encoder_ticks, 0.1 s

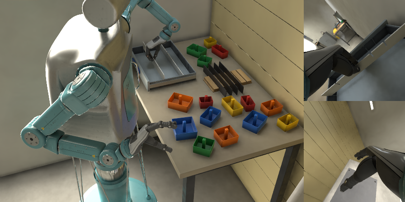R joints -47 -2 12 139 -6 35 17, 307 -269 292, 99 0 -10, 10 0 99, 96, tips 15 -12 123, 21 106 124, 4 106 125. L joints -8 94 -33 84 110 -84 -172, 152 577 72, -6 -3 -100, 91 40 -6, 0, tips 15 -38 124, 21 -52 125, 5 -52 125. Torso joints 358. Base. Camera 356 -1092 1107, -10 77 -62, 99 10 -3
1511,2023,2185,3629,1975,2448,2242,96,15,-12,123,21,106,124,4,106,125,1954,3113,1668,3001,3295,1089,94,0,15,-38,124,21,-52,125,5,-52,125,358,0,0,2048

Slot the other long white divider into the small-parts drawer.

1511,2023,2185,3629,1975,2448,2242,96,15,-12,123,21,106,124,4,106,125,1956,3096,1674,2991,3279,1083,96,0,15,-47,121,20,-46,123,4,-49,124,358,0,0,2048
